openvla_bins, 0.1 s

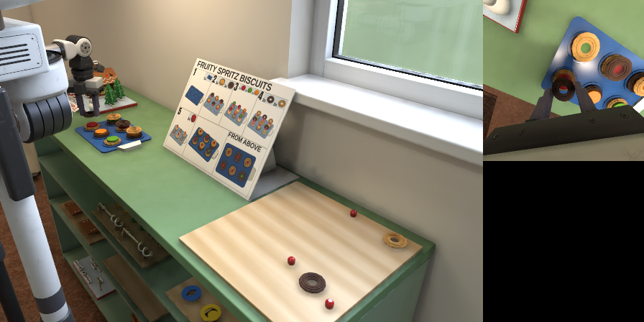R -524 -169 1378, -2 88 47, 99 8 -12, 42. Camera 560, 0 -89 -46

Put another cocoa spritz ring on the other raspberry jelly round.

129 133 131 128 128 128 94
